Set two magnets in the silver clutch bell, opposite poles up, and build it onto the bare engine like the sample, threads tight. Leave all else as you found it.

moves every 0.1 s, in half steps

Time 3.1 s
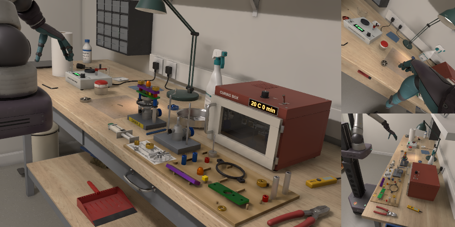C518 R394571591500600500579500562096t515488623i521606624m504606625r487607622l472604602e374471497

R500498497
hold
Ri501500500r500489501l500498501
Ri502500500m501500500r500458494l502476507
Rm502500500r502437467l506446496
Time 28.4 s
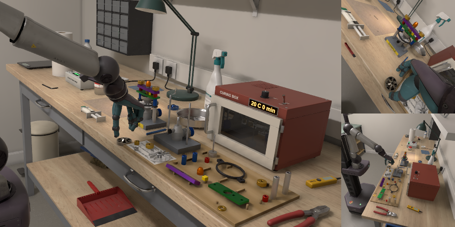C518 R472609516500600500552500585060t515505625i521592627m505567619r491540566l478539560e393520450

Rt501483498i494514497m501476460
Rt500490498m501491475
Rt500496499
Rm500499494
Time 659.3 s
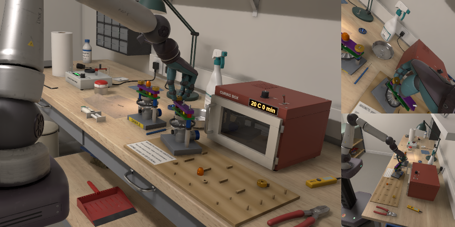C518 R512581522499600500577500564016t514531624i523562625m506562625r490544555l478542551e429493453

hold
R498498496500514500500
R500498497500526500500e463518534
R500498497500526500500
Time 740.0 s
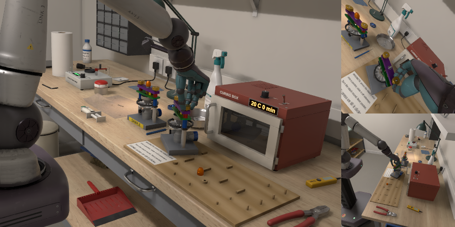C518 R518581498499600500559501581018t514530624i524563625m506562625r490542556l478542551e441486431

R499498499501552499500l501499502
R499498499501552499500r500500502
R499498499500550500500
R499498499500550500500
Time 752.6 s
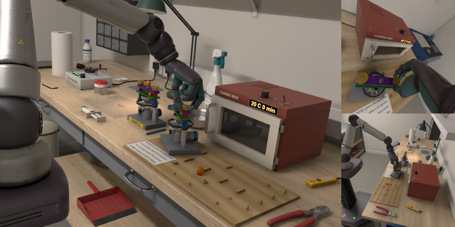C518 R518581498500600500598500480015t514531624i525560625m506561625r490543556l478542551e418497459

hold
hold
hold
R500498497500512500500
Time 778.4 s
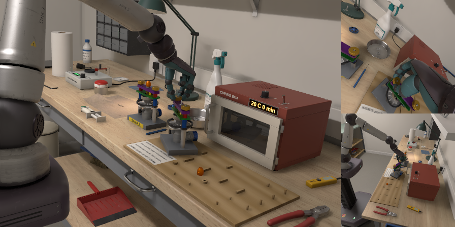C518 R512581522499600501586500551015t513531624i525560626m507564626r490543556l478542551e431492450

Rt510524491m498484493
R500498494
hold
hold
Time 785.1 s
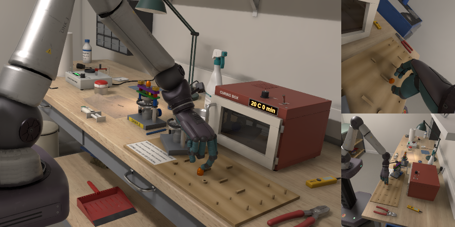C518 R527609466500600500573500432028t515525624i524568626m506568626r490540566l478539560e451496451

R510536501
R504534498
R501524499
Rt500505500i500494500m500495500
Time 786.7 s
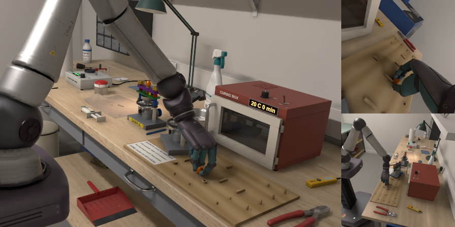C518 R529614467500600500573500432011t515533624i524558626m507560625r490540562l479539555e453499455

R500442497r500500497l500501498
R500420497r500501498
R500388497t501506498r500501498l500501498
R497366500
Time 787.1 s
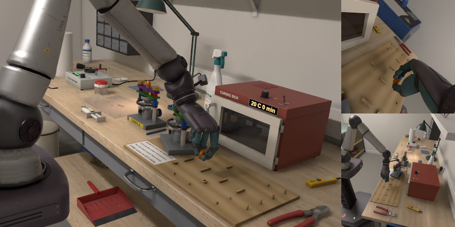C518 R529601467500600500573500432011t515533624i524558625m507559625r490541559l479541553e449494449

R495350511r499501499
R488348527500494500500t501507499m499496499r499501499l500501499
R477372563500464500500t501508498i499496498m499496498r500501499
R466402597500430500500r500501498l500501499
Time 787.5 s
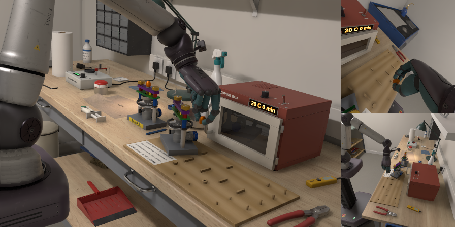C518 R527579473500600500579500439010t515533624i523557625m506559625r490542558l478542552e442488438

R456438626500406500500
R452464642500398500500r500501499l500500499
R451480640500398500500
R455488630501404499500
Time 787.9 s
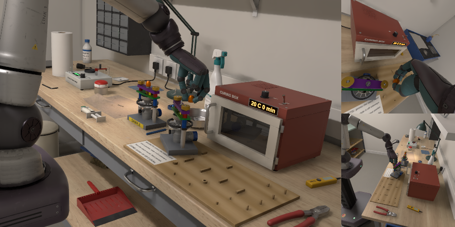C518 R520573495499600499599501489010t515533624i523557625m506559625r490543556l478542551e438487433

R462492604501422499500
R471496577501442499500
R482502552503466500500
R488508533
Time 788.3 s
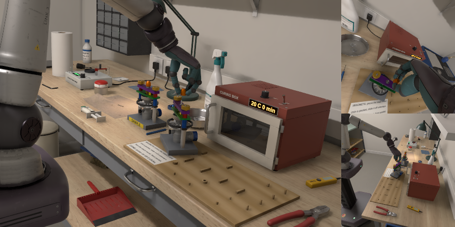C518 R515573508500600500598500520010t515533624i523558625m506559625r490543556l478542551e439487434

R494508519
R496506507
hold
hold
hold
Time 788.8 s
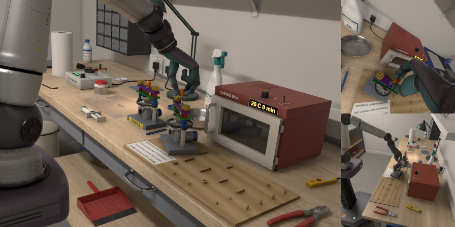C518 R515574510500600500598500521010t515533624i523558625m506559625r490543556l478542551e440487435

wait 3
Rt500508498i500497499m500497499r500501499
hold
hold
R500506500499500504500
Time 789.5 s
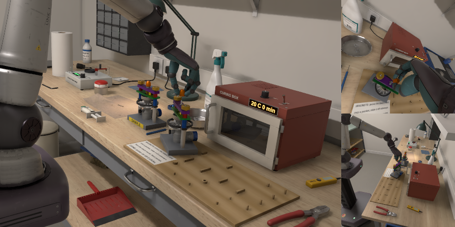C518 R515574510500600500598500521010t515533624i524558625m506559625r490544556l478542551e440487435

R501514501497500506500
R501518501497500506500
R501516499
R500510497
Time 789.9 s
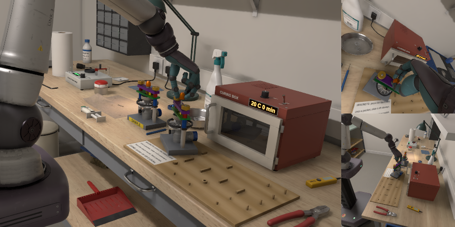C518 R515577510497600499598503521010t515533624i524558625m506559625r490544556l478542551e441488437

hold
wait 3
R499500499
R497502497
R497504497
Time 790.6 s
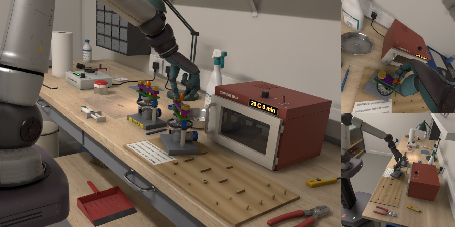C518 R515577510497600499598503521010t515533624i524558625m506559625r490544556l478542551e441488437

R498506496
R500506497
R500506497
hold
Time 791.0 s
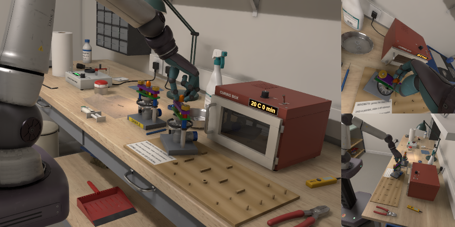C518 R515578510497600499598503521010t515533624i524558625m506559625r490544556l478542551e441488437

hold
hold
R500504497
R500508497t500506498m500497499
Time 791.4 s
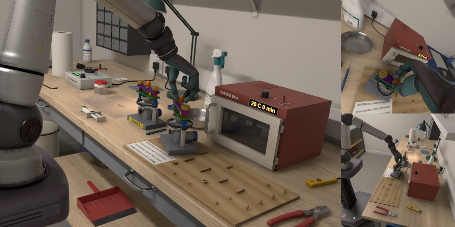C518 R514579510497600499598503521010t515533624i524558625m506559625r490544556l478542551e441488438

Rt500502500i500499500m500499500
Rt500499500i500501500m500501500
Rt500497500i500503500m500503500
Rt500495500i500505500m500505500
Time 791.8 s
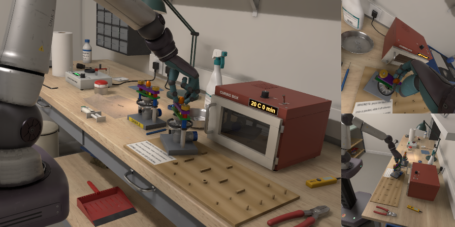C518 R515580510497600499598503521015t515531624i524560625m506562625r490544556l478542551e442488438

Rt500493500i500509500m500508500r500498504l501498504
Rt500495500m500506500r500499503l500499503
Rr500498506l501498505
Rr500499504l500500503
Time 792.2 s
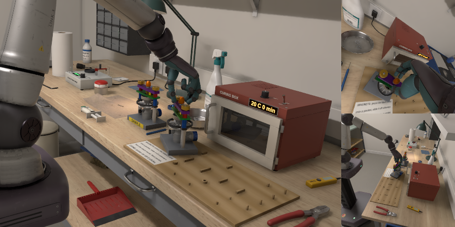C518 R515580510497600499598503521028t515525624i524568625m506568625r490541561l478539555e442488438

Rr500500504l500500503
R500496497r500500502l500500503
R500480497r500500502l500500502
R500460497
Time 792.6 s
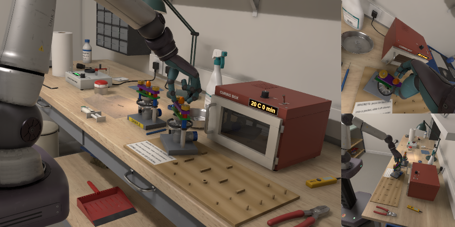C518 R515579510497600499598503521028t515525624i524568625m506569625r490541564l478540559e441488438

R500448497r500499502l501500501
R498450496
R498464496
hold
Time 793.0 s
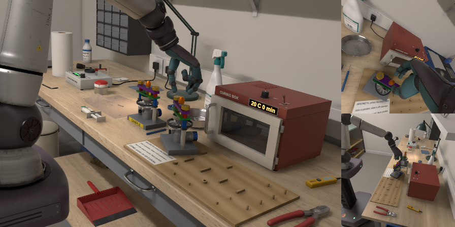C518 R514572510497600499598503521028t515525624i524568625m506569625r490540566l479540559e440487435

hold
hold
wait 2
Rt505502500i500505501m501501500
Rt529515497i501523500m501513503r500499505l500499501
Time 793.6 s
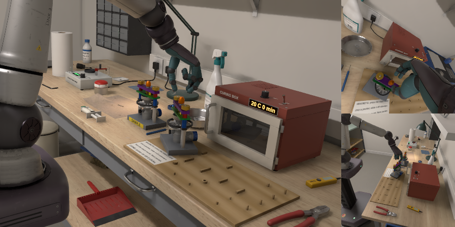C518 R515571510497600499598503521029t516525624i524569625m506569625r490540566l479540559e440487435

Rt547534485i502549492m500542502r498509535l499500516
R500498497t544551469i502558480m499568487r493551553l492520540
Rt518558458i501544477m498563476r493595529l482563536
Rt493547463i500522484m498538477r495587498l479576510
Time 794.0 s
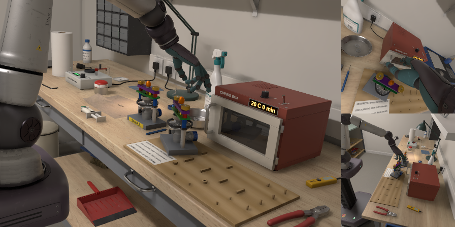C518 R515571510497600499598503521042t571577594i527631609m506637616r484592621l471563602e440487435

Ri500509492m499515487l488556487
Rt491508495i498499501m499503497r500512491l498519490
Rt498493506i493478517m499483512r500494504l500504497
Rt495479513i490445526m499430519r502457516l502484510
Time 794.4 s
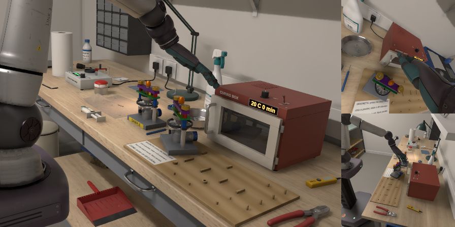C518 R515571510497600499598503521023t557601577i524632608m504646609r483636606l459616592e440487435

Rt485465512i494423518m501401486r505415497l511442508
Rt472457502i498438505m503421458r506418460l517426479
Rt473464494m502466458r505453452l514446461
Ri501486497r502488470l509482466
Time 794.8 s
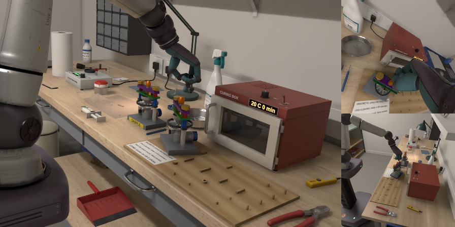C518 R515571510497600499598503521000t531556585i517554626m506544583r489542579l475540577e440487435

Rt491490496i500494499m500498493l503498486
Rt496495498i500496499m500500495r500500494l501500494
R497498494504500496500t497497499l500501496
R494500492507500487500
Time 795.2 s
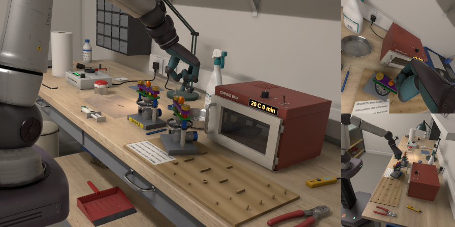C518 R515571510497600499598503521000t522545581i517548625m506543575r490540567l478538561e440487435

R490502488511498477500r500500499
R487504485512498473500
R485506483515498470500
R487506485515498470500
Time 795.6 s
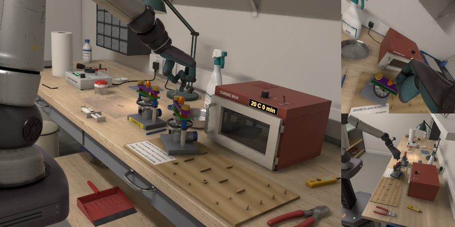C518 R514572508511599505597488521000t521544581i517548624m506544574r490540567l478539560e436486431

R487506485515498470500
R487504485515498470500
R488504486515498473500
R490504488512498476500
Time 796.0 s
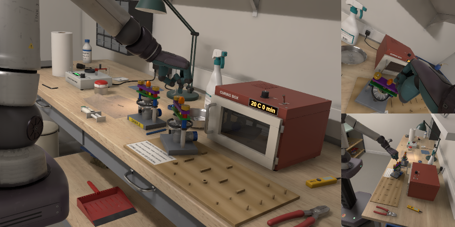C518 R512572507527595513593471521000t521544581i517548624m506544574r490540567l478539560e433485428

R491504489509498481500
hold
hold
hold
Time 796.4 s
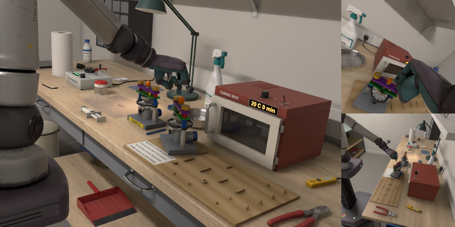C518 R512573506534592517591463520000t521544581i517548624m506544574r490540567l478539560e432485427

hold
hold
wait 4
R509504508
R516508518
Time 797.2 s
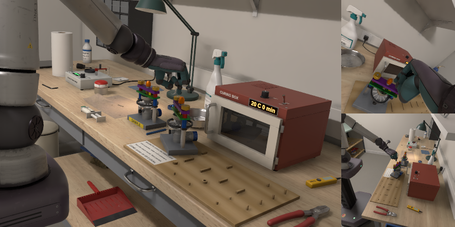C518 R512573507534592517591463520000t521544581i517548624m506544574r490540567l478539560e432485427

R518514519
R513518512
R506522503
R501520499
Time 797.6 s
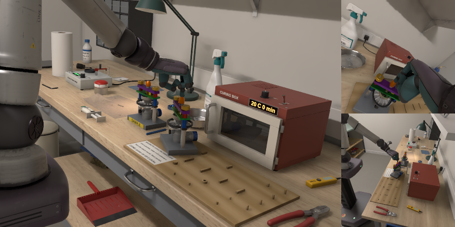C518 R514576509535592517590462520000t521544581i517548625m506544574r490540567l478539560e433486432

R500516497i500501500
R500516497
Ri500501500
Ri499503501
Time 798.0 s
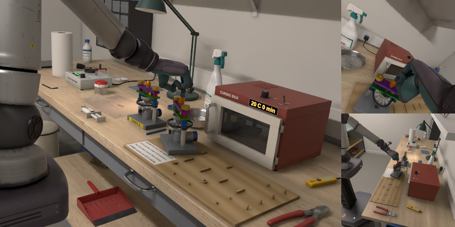C518 R514576509535592518590462520000t521544581i517550625m506544574r490540567l478539560e433486433

Ri500497499
Ri501496499
hold
Ri501495499
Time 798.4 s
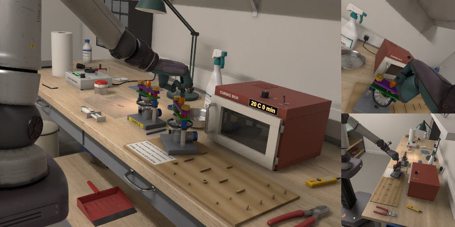C518 R514576509535592518590462520000t521544581i517550625m506544574r490540567l478539560e433486433

Ri500498499
R499516499i500496498
R497518497i500498499
R497520497i500498499
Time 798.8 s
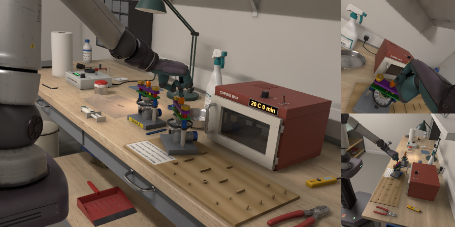C518 R514576509535592518590462520000t521544581i517547624m506544574r490540567l478539560e433486433

R497524497i500498499
R497526497
R497528497
R497528497
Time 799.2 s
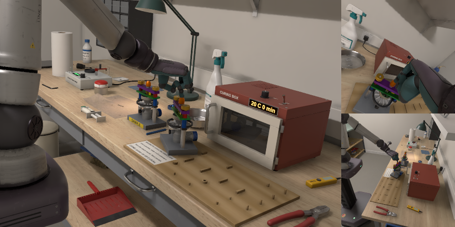C518 R514576509536592518590461519000t521544581i517547624m506544574r490540567l478539560e433486433

Ri500498499
hold
hold
R499514499i500498500
R499502499
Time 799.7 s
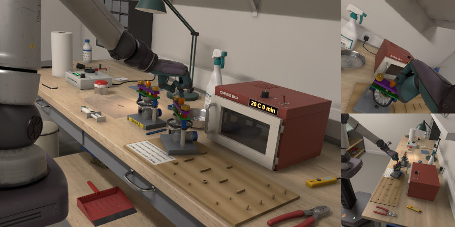C518 R514576509535592518590461520000t521544581i517549625m506544574r490540567l478539560e433486433

R500486497i500498499
R501472499
R500460497i500499500
R498456496i500498500
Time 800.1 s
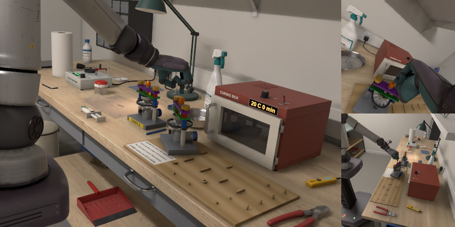C518 R514572509534592517591463520000t521544581i517548624m506544574r490540567l478539560e433486430

R498468496i500500501
hold
hold
hold
hold
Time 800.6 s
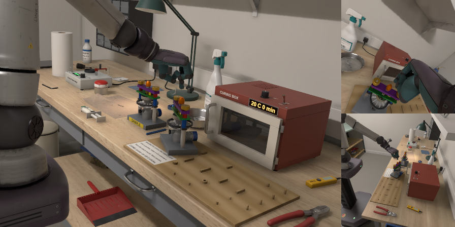C518 R514569509534592517591463520000t521544581i518547624m506544574r490540567l478539560e432485428

Ri500502501
Rt500501508i499510503m500500504
Rt498492529i500528505m499505522
Rt496467542i502542503m499525542
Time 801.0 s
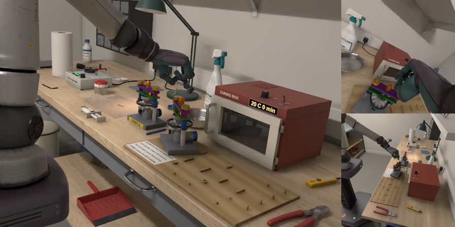C518 R514569509534592517591463520000t520541601i517567629m505545590r490540567l478539560e432485428

Rt495449532i504544497m500549542l501500500
Rt497455512i506531495m501550526
Rt499474499m501535507
Rm501519500
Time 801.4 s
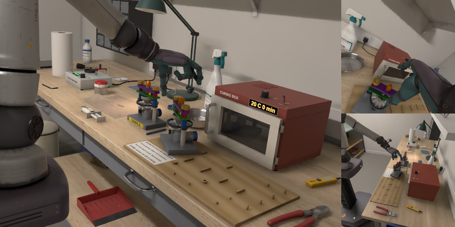C518 R514570509534592517591463520096t516490624i523602626m506600626r490540566l478539560e432485428

hold
Rm500504500
hold
R500500497500500503500t499505501i501496500m500493500
R501502496495502514500t499511501i501490500m500488500
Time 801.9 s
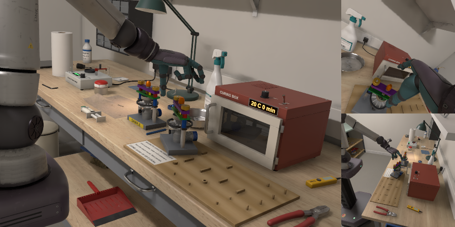C518 R514570509534593517591463520096t515490624i523601626m506605625r490540566l478539560e432485428

R505504494488502527500t500515501m500488500
R505506494483502536500t500512500i500495498m500488500
R505508494480502542500t500511500i500492499m500488500
R504510496480502542500t500512500i500488500m500488500
